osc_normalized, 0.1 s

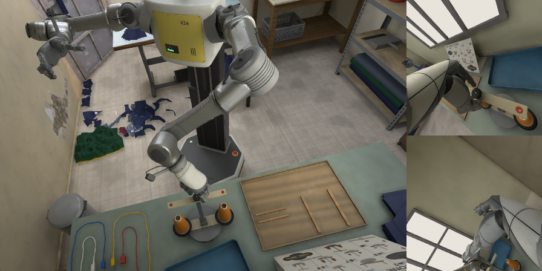R 533 -184 700, 23 97 8, 97 -22 -5, 104, tips 9 -10 133, 25 112 135, 7 113 135, -11 113 131. L 672 274 306, 0 -1 -100, -16 -99 1, 23, tips 14 -23 134, 17 -78 136, 7 -47 80, -11 -43 72. Base. Camera 965 495 1104, -54 -29 -79, -37 92 -9

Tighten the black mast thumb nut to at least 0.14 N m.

[0.000, 0.000, 0.000, 0.000, 0.000, 0.000, -1.00, 0.000, 0.000, 0.000, 0.000, 0.000, 0.000, 0.000, 0.000, 0.000, 0.000, 0.000, 0.000, 0.000, 0.000, 0.000, -0.002, -0.006, 0.012, 0.56, 0.000, 0.000, 0.000, 0.000, 0.000, 0.000, 0.000, 0.000, 0.000, 0.000, 0.000, 0.000, 0.000, 0.000, 0.000]
